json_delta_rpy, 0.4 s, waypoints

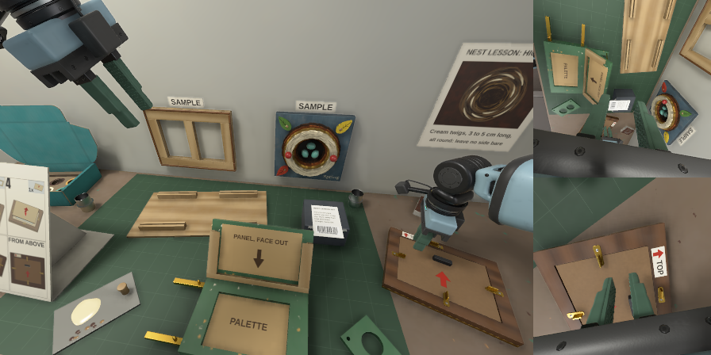R 611 -289 66, 0 0 -100, 96 -28 0, 20. L 459 279 414, 29 -23 -93, 96 7 29, 34. Base. Camera 183 18 523, 79 17 -59, 21 -98 0

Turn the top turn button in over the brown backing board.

{"right": {"position": {"x": 35.5, "y": -64.5, "z": -5.7}, "rotation": {"roll": -0.1, "pitch": 0.5, "yaw": -0.8}}, "left": {"position": {"x": 0.7, "y": -0.2, "z": -0.6}}, "base": {"forward": 0.0, "left": -0.1, "turn_left": 0.0}}
